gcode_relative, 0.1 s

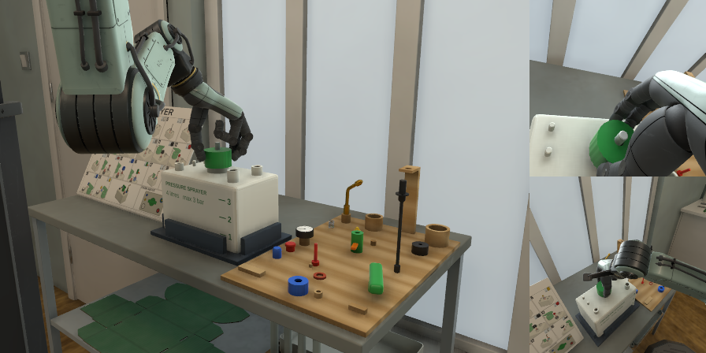R 123 516 192, -8 15 -99, 89 45 0, 51, tips 19 21 149, 31 91 150, 8 92 150, -14 51 68. Base. Camera 301 -457 385, -7 97 -24, 100 7 -1

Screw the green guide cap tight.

G91 G1 X0.0 Y0.0 Z0.0 A0.0 B-0.1 C-8.7 S36.4
